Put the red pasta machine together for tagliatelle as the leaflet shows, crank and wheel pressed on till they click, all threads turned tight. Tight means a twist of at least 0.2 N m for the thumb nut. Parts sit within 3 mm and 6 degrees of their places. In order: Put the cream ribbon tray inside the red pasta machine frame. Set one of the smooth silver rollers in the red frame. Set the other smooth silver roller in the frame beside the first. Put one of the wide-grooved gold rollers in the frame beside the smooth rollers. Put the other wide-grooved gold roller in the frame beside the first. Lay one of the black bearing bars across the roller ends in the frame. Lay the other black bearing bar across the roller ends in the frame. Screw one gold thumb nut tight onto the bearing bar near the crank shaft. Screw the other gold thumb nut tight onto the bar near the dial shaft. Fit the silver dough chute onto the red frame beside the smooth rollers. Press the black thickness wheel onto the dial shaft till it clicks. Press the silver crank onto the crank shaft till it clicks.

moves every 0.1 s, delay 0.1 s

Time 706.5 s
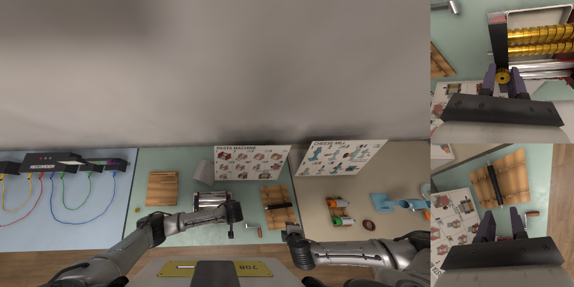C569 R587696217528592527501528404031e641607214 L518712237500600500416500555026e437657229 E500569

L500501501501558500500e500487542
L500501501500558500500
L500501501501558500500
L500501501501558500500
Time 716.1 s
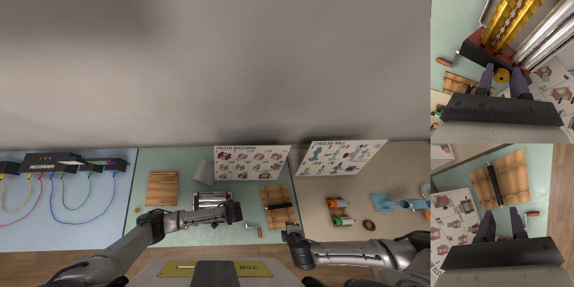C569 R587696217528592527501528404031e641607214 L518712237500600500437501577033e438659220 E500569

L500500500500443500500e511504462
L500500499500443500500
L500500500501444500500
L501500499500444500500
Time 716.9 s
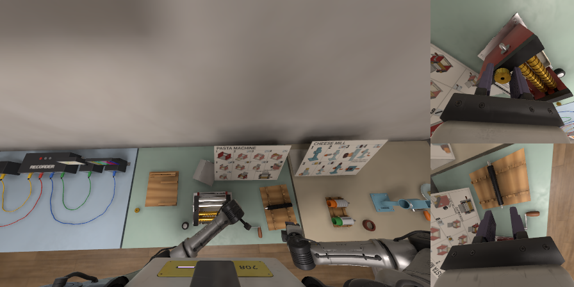C569 R587696217528592527501528404031e641607214 L518713237501600499434500425033e454657185 E500569

L501499500501474501500
L500499501501502501500
L500499501500531500500
L500499501500550500492e474510531
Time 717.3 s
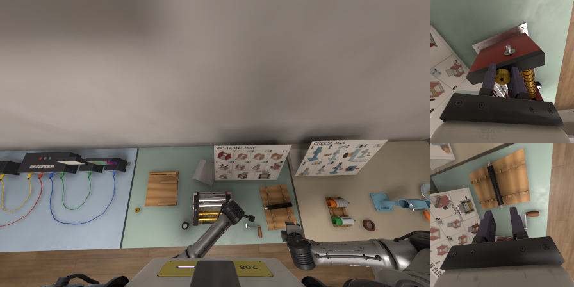C569 R587695217528592527501528404031e641607214 L518712236500600500436500423025e455657185 E500569

L500499501501557500500
L500499501500558500500
L500499501500558500500e477505541
L500499501500559500500
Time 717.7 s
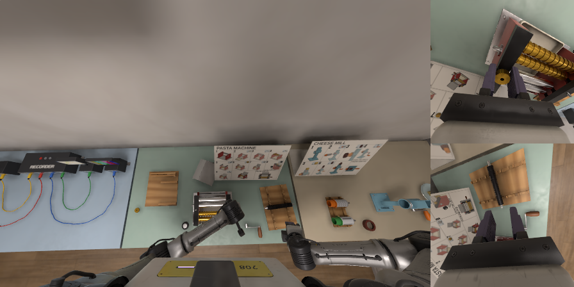C569 R587696217528592527501528404031e641607214 L518712236500600500400500498025e444660202 E500569

L500499501501559500500
L501499501501558500500
L501499501500558500500e489495544
L501499501500558500500
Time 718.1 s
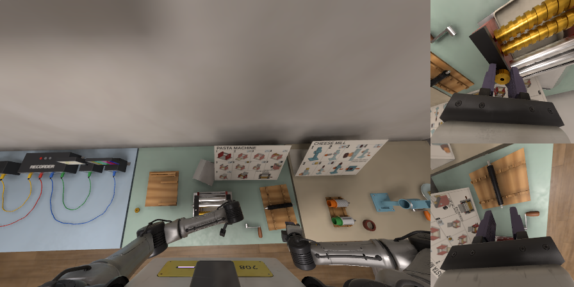C569 R587695217528592527501528404031e641607214 L518712236500600500443500582025e438659219 E500569

L501499501501558500500
L501499501501559500500
L501499501501559500500
L501499501501559500500e502484542
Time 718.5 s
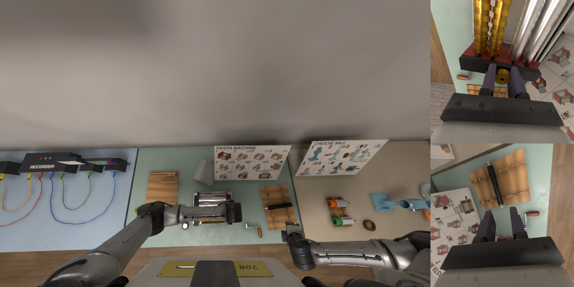C569 R587695217528592527501528404031e641607214 L518712236500600500515500599025e437655237 E500569

L501499500501558500500
L501499500501558500500
L501499500501558500500
L500499500501559500500
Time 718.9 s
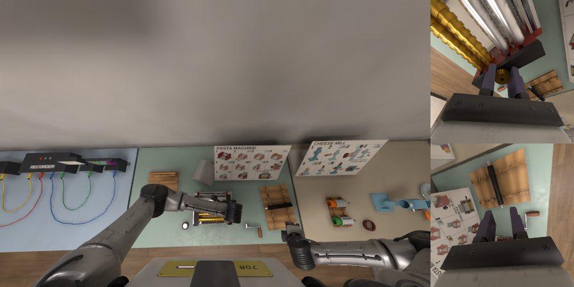C569 R587696217528592527501528404031e641607214 L518713236500600500585500553025e440648253 E500569

L500499500501559500500
L500499500500558500500
L500499500500558500500
L500499500500558500500
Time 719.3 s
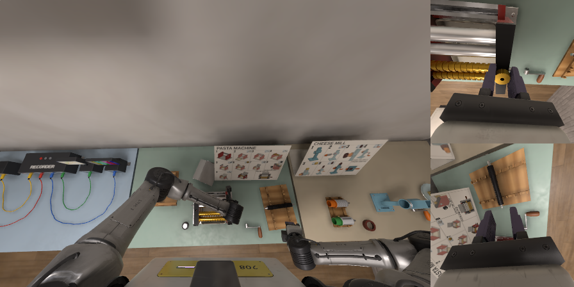C569 R587696217528592527501528404031e641607214 L518713236500600500595500468025e447638266 E500569

L500499500500558500500
L500499500501549500510
L500499500501526500508
L500499500500507500500e500499501
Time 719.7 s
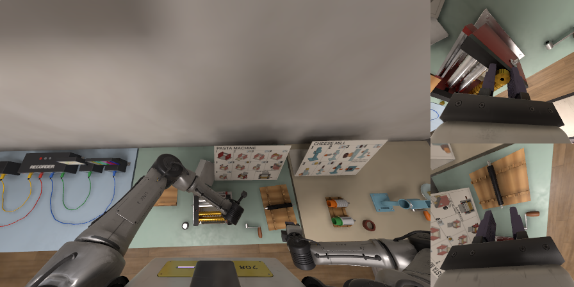C569 R587696217528592527501528404031e641607214 L518713236501600500555500416031e455630273 E500569

hold
L500500501500491500500e491509493
L500500501500468500500
L499501499500450500500
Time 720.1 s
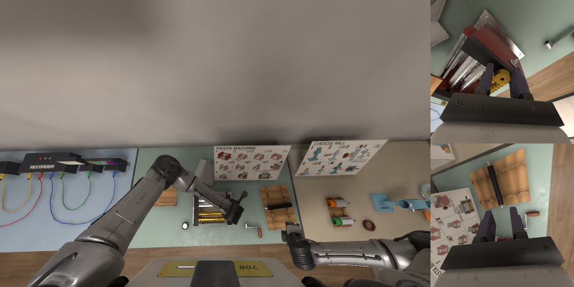C569 R587696217528592527501528404031e641607214 L518712237501600500571500429033e450634270 E500569

L500501499500444500500
L500500500500443500500
L500500500500442500500
L500500500500443500500
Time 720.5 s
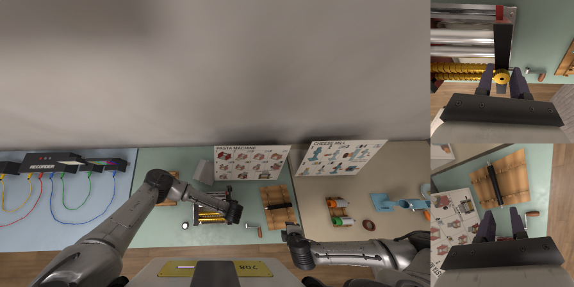C569 R587696217528592527501528404031e641607214 L518712236500600500600500508033e442644258 E500569

L500501500500443500500
L500500500500443500500
L500500500500443500500
L501500500501443500500
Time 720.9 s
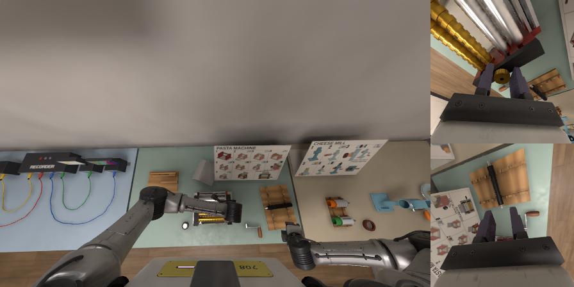C569 R587696217528592527501528404031e641607214 L518712237500600500558500581033e437653243 E500569

L500501500501443500500
L500500500500443500500
L500500500500443500500
L501500500500443499500
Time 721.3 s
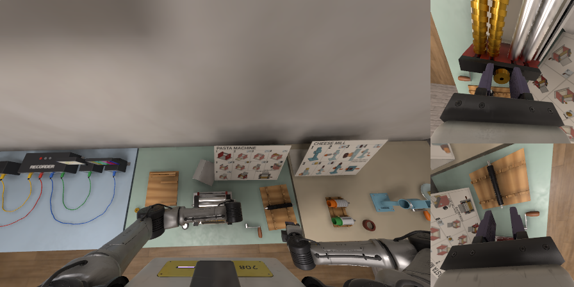C569 R587696217528592527501528404031e641607214 L518712237500600500475500597033e437658225 E500569

L500500500500443499500
L500500500500444500500
L501500500500444500500
L500500500500443500500e516500462
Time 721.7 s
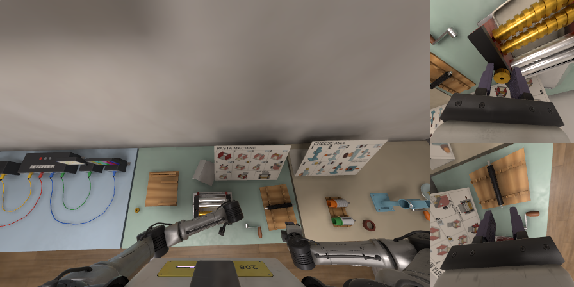C569 R587696217528592527501528404031e641607214 L518713237501600500410501544033e442660207 E500569

L500499500500443500500
L500499500500443500500
L500500499500443500500e524493464
L500500500501443501485
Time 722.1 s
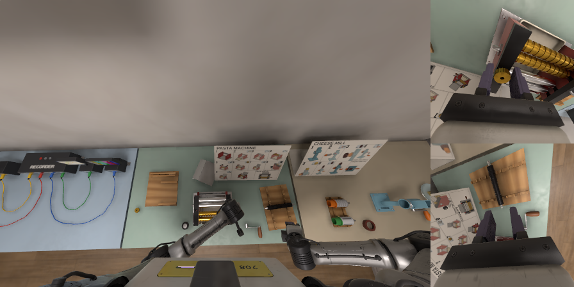C569 R587696217528592527501528404031e641607214 L518713237501600499409501459033e451658190 E500569

L501500500501443501500
L501500499500452500500e520492479
L500500500500475500500
L500500501500493500500
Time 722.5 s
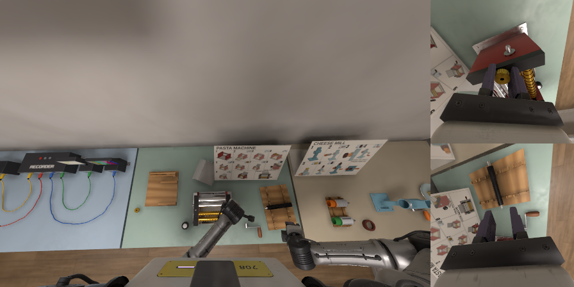C569 R587696217528592527501528404031e641607214 L518713236500600500453500412026e459655180 E500569

hold
L500500501501501500491
hold
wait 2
L500500501500504500500
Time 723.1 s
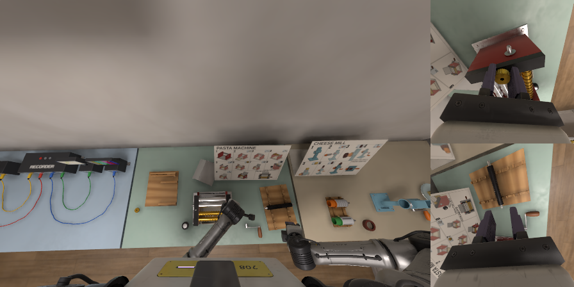C569 R587695217528592527501528404031e641607214 L518713236500600500453500411026e459655180 E500569

L500500501500524500500
L500500501501546500500e474511527
L500499501501556500500
L500499501500558500500
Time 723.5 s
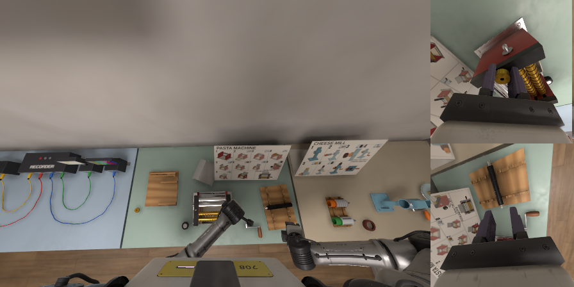C569 R587695217528592527501528404031e641607214 L518713236500600500413500451026e451658190 E500569

L500499501500558500500e475506540
L500499501500558500500
L501500501501558500500
L501500501501557500500
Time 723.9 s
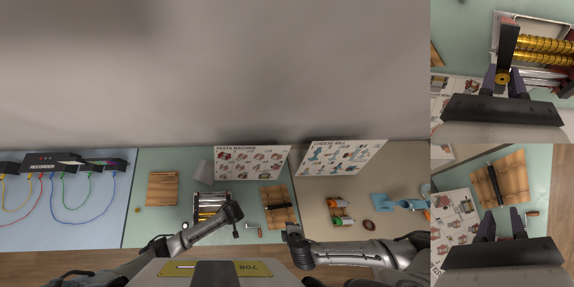C569 R587696217528592527501528404031e641607214 L518713236500600500403500525026e442660207 E500569

L501499501500558500500e486497544
L501499501500558500500
L501499501500558500500
L501499501500558500500
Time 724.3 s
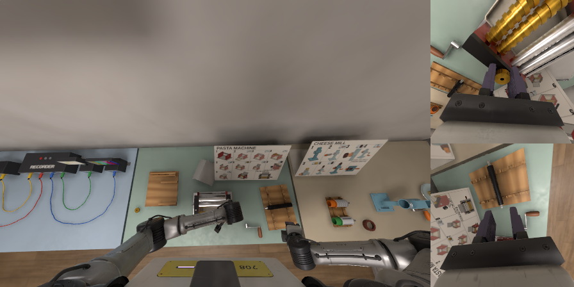C569 R587696217528592527501528404031e641607214 L518713236500600500456500590026e437658225 E500569

L501499501501558500500
L501500501501558500500
L501500500501558500500
L501500500501557500500e506483541
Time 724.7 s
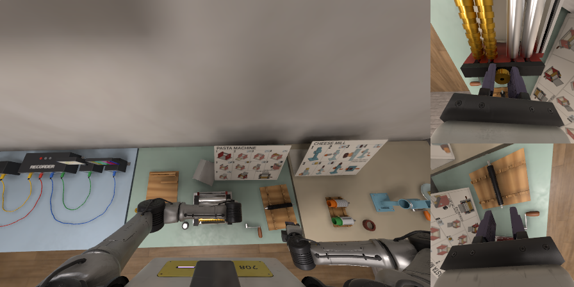C569 R587696217528592527501528404031e641607214 L518713236500600500550500586026e437653242 E500569

L501500500501557500500
L501499500501558500500
L500499500500558500500
L500499500500558500500
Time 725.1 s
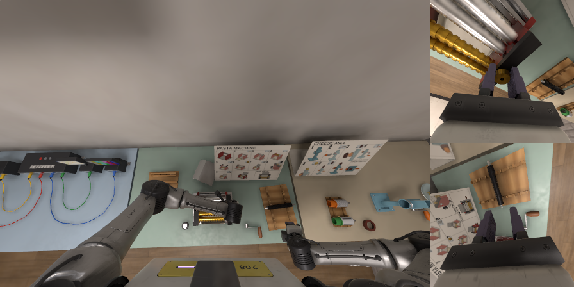C569 R587696217528592527501528404031e641607214 L518713236500600500596500528026e442645257 E500569

L500500500500558500500
L500500500500558500500
L500499500501558500500
L500500500501554500510
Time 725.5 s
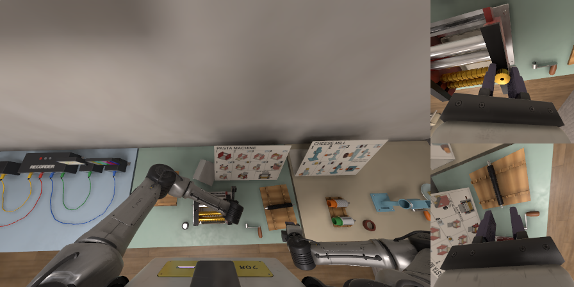C569 R587696217528592527501528404031e641607214 L518713236501600500576500435026e450634269 E500569

L500500501500533500507
L500500500500511500500
hold
hold
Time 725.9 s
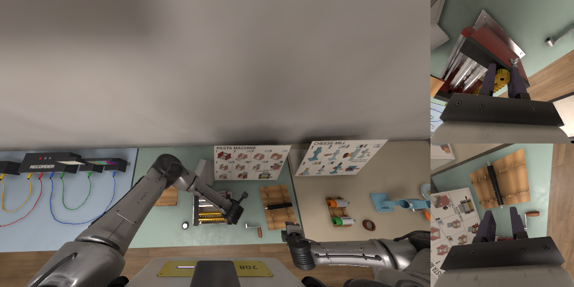C569 R587696217528592527501528404031e641607214 L518713236501600500554500416028e454631273 E500569

hold
L500500500500496500500
L500499500500476500500
L500500500500454500500
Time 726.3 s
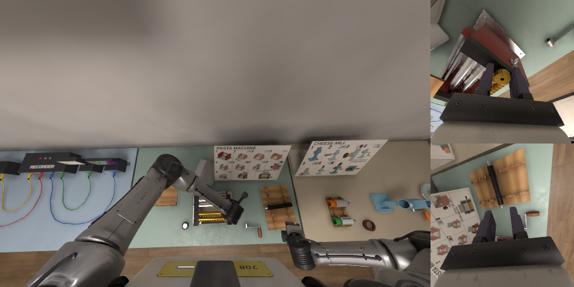C569 R587695217528592527501528404031e641607214 L518713237501600500560500420033e452633271 E500569

L500500499500445500500
L500500500500443500500
L500500500500443500500
L500501500500443500500
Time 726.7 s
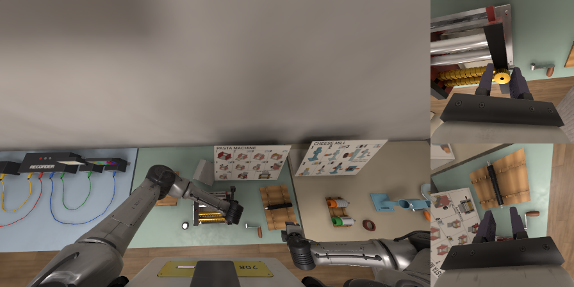C569 R587696217528592527501528404031e641607214 L518712236500600500600500501033e443643260 E500569

L501501500500443500500
L501500500500443499500
L500500500500443500500
L500500500500443500500
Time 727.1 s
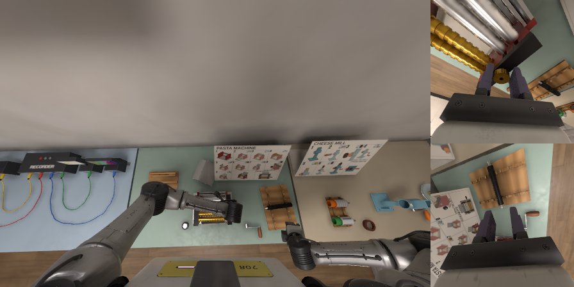C569 R587696217528592527501528404031e641607214 L518713236501600500571500570033e438652245 E500569

L500500500501443500500
L500500500501443500500
L500500500500443500500
L500500500500443500500e503509463
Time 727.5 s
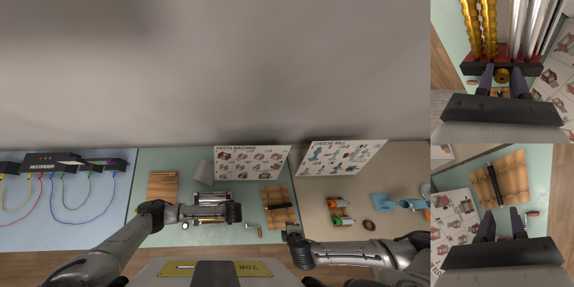C569 R587696217528592527501528404031e641607214 L518713237500600500492500600033e437658228 E500569

L500500500500444500500
L501500501500444500500
L501500500500443500500
L500500500501443500500
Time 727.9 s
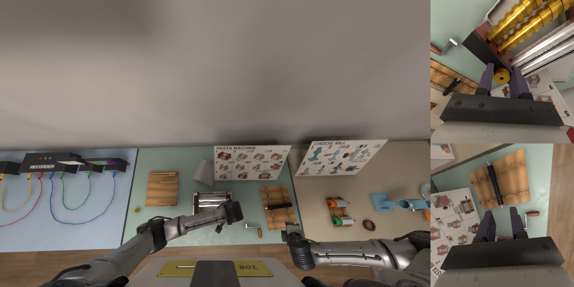C569 R587696217528592527501528404031e641607214 L518713237500600500419500558033e441660210 E500569

L500500500501443500500e515499462
L500500500500443500500
L500500500500443500500
L500500499500443500485
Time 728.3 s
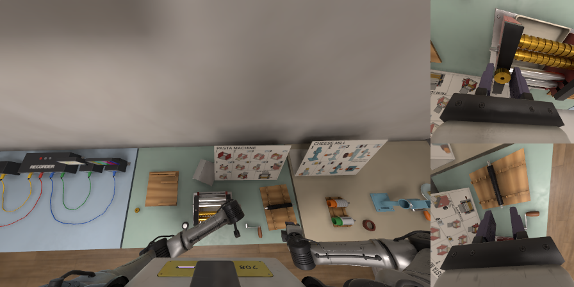C569 R587696217528592527501528404031e641607214 L518713237500600499403500476033e449659193 E500569

L501499499501443500500e525491466
L501499500501448500500
L500500500501468500500
L500500500500489500500
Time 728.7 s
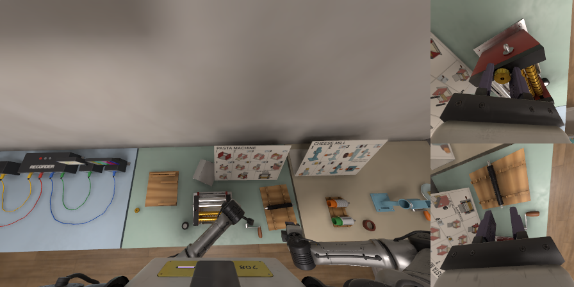C569 R587695217528592527501528404031e641607214 L518713237500600500450500414027e459655181 E500569

hold
hold
hold
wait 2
L500500500500504500500
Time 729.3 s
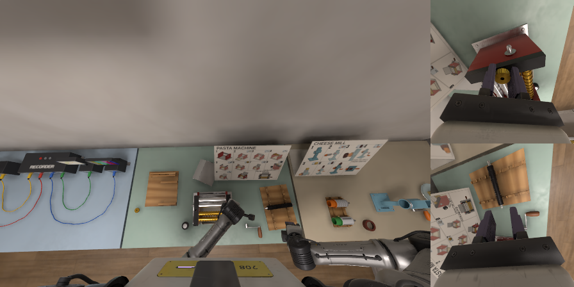C569 R587695217528592527501528404031e641607214 L518713237500600500453500412026e459655181 E500569

L501500500500523500500
L501500501500544500500e476510526
L501500501500554500500
L501500501501555500500
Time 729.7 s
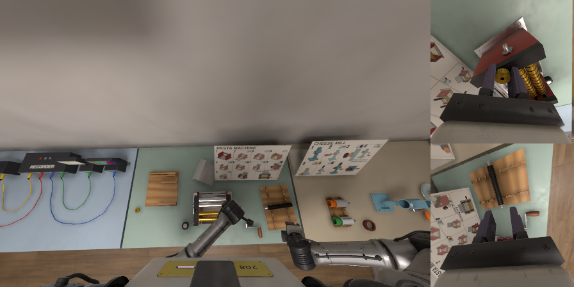C569 R587695217528592527501528404031e641607214 L518713237500600500419500441026e451658190 E500569

L501500500501555500500e476506537
L501500500500555500500
L501500500500555500500
L500500500500555500500
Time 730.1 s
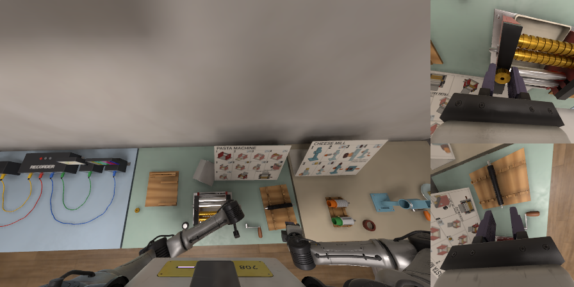C569 R587696217528592527501528404031e641607214 L518713237500600500402500520026e442660206 E500569

L500500500500556500500e486498542
L500500500500555500500
L500500500500555500500
L500500500501555500500
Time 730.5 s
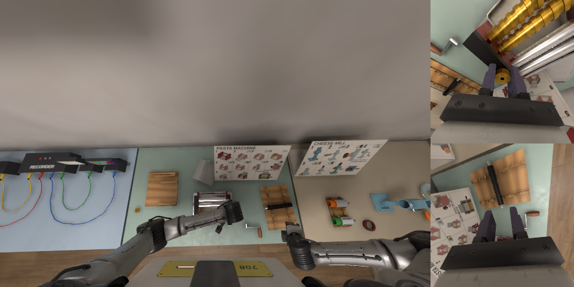C569 R587696217528592527501528404031e641607214 L518713237500600500450500587026e438659224 E500569

L500499500501555500500
L500499500501555500500
L500499500501556500500
L500499501501555500500e504484540
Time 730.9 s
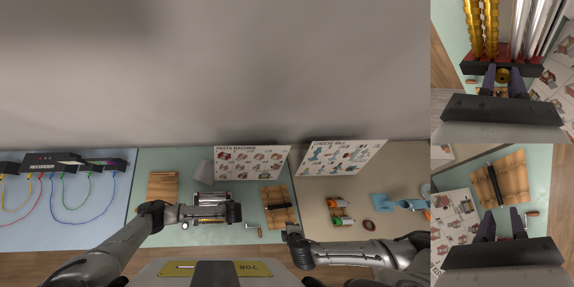C569 R587695217528592527501528404031e641607214 L518713236500600500531500595026e437654240 E500569

L500499501501555500500
L500499501501555500500
L500499501501555500500
L500499501501556500500
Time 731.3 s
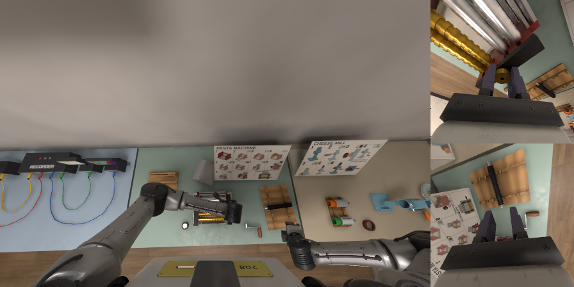C569 R587695217528592527501528404031e641607214 L518713236500600500591500541026e441646255 E500569

L501499500500556500500
L500499499500556500500
L500499500500557500500
L500499500500553500500
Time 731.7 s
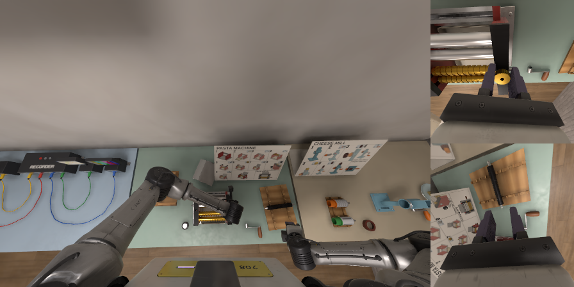C569 R587695217528592527501528404031e641607214 L518713236500600501591500459026e448637267 E500569

L500499500500533500500
hold
hold
L500499500500501500500
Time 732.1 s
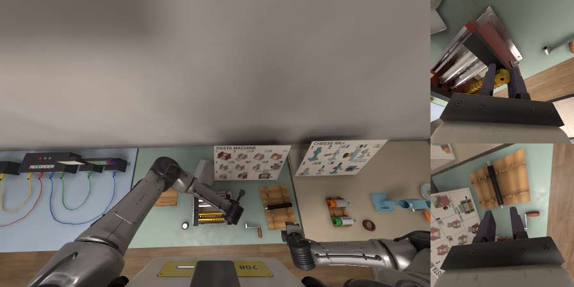C569 R587695217528592527501528404031e641607214 L518713236501600501568500427026e451633271 E500569

hold
hold
hold
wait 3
L500498500500507500500
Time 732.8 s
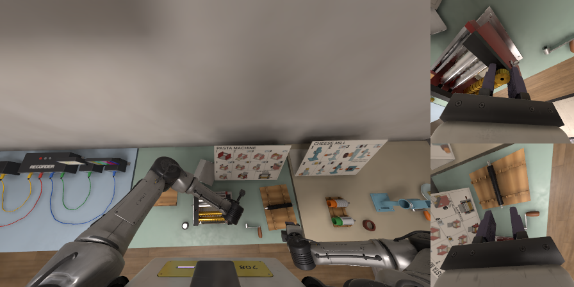C569 R587695217528592527501528404031e641607214 L518713236501600501567500426026e452633271 E500569

L500498500500513500500
L500498501500510500500
L500499501500504500500
hold
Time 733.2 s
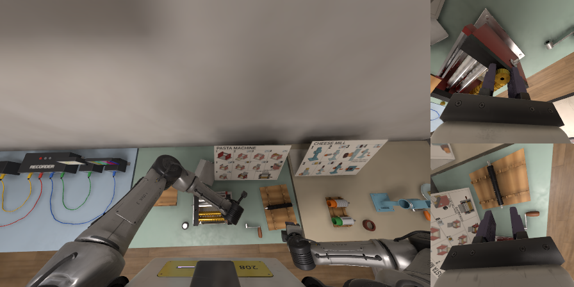C569 R587695217528592527501528404031e641607214 L518713236501600500558500419025e453631272 E500569

hold
hold
L500499501500501500515
hold
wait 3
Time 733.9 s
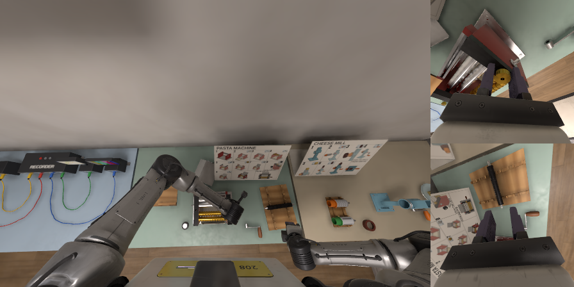C569 R587695217528592527501528404031e641607214 L518712237501600501558500418039e453631272 E500569

L500500499
hold
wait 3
L500501500
hold
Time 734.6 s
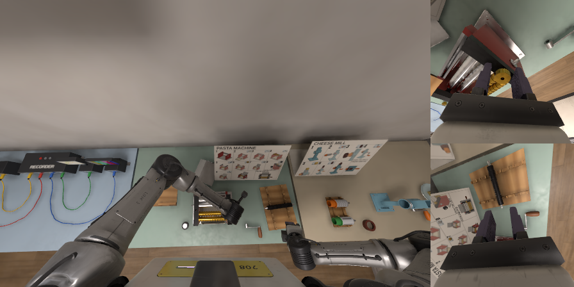C569 R587696217528592527501528404031e641607214 L518713237501600500558500418040e453631272 E500569

hold
hold
L500486499
L498473499500498500510
L486474500500492500500
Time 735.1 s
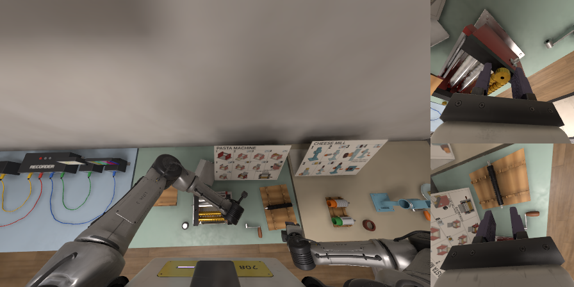C569 R587695217528592527501528404031e641607214 L517707236501600500559500419040e452629275 E500569

L471483500500484500500
L456493499500476500500
L448499499500471500500
L444502498499469500500
